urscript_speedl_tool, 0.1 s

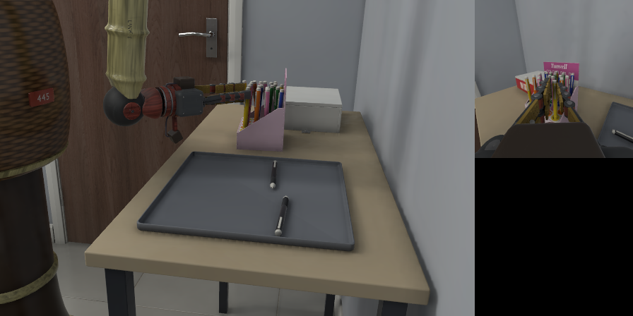R 11 215 1034, 83 2 56, 56 1 -83, 14. Base. Camera 347, 1 34 94, 100 -2 0

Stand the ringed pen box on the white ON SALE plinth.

speedl(in_tool([0.005, 0.003, -0.002, 0.00, 0.00, 0.00]), a=5)
rq_move(208)
set_base([0.000, 0.000, 0.00])
